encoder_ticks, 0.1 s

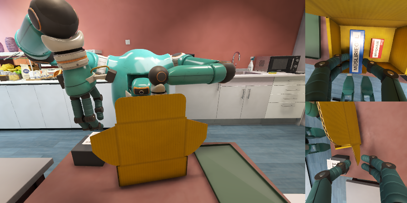R joints 106 51 -75 68 -67 100 -130, 537 -162 1057, -19 13 -97, 97 -12 -20, 24, tips 0 -21 145, 12 20 147, -12 20 147. L joints 90 40 -70 106 -98 91 -6, 426 32 915, 5 0 -100, -1 -100 0, 28, tips 0 22 145, 12 -22 146, -12 -22 146. Torso joints 465. Base. Camera 889 -68 1212, -94 15 -31, 17 99 -3
3255,2633,1194,2822,1282,3182,567,24,0,-21,145,12,20,147,-12,20,147,3072,2497,1257,3253,928,3082,1976,28,0,22,145,12,-22,146,-12,-22,146,465,0,0,2048

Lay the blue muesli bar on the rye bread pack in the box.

3255,2633,1194,2822,1282,3181,567,24,0,-20,145,12,20,147,-12,20,147,3073,2487,1256,3244,924,3079,1978,13,0,14,143,12,-15,144,-12,-16,145,465,0,0,2048
